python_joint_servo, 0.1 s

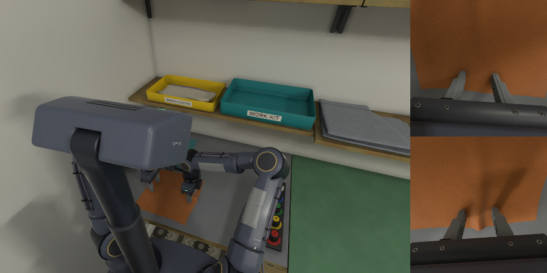R joints -10 53 45 101 -53 68 -9, 373 57 13, 0 0 -100, 100 -1 0, 45. L joints -27 19 -33 120 -14 44 -86, 373 246 13, 0 -1 -100, -100 1 0, 45. Torso joints 334. Base. Camera -167 -180 819, 74 24 -62, 32 -95 1
right.servo_j([-0.166, 0.918, 0.791, 1.759, -0.929, 1.187, -0.156])
right.gripper.move(0.045)
left.servo_j([-0.466, 0.325, -0.584, 2.087, -0.243, 0.761, -1.493])
left.gripper.move(0.045)
torso.move(0.334)
base.move(0.000, 0.000, 0.000)

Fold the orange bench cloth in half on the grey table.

right.servo_j([-0.165, 0.921, 0.787, 1.761, -0.932, 1.183, -0.155])
right.gripper.move(0.044)
left.servo_j([-0.463, 0.329, -0.583, 2.091, -0.240, 0.755, -1.495])
left.gripper.move(0.044)
